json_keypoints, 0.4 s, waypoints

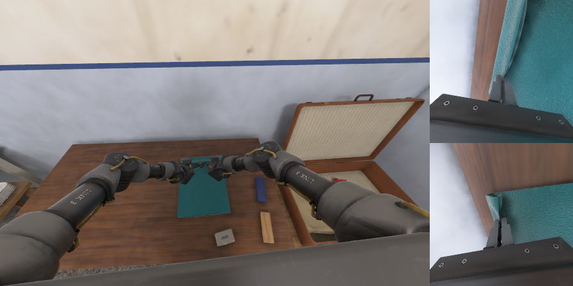R 654 -55 151, 77 0 -64, -64 1 -77, 4. L 654 104 151, 77 0 -64, -64 0 -77, 4. Base. Head -6 49. Camera 128 -8 929, 66 -7 -75, -10 -100 0
{"right": {"points": [561.6, -54.5, 227.8, 661.4, -54.8, 160.1, 646.1, -54.6, 141.8]}, "left": {"points": [561.9, 104.4, 228.1, 646.6, 104.1, 142.2, 661.9, 104.0, 160.6]}, "base": [0.0, 0.0, 0.000], "head": [-0.100, 0.851]}

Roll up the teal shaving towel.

{"right": {"points": [570.5, -54.9, 239.2, 665.4, -54.9, 163.1, 636.2, -54.5, 136.9]}, "left": {"points": [571.0, 104.6, 240.0, 636.5, 104.3, 137.6, 665.5, 104.2, 163.5]}}
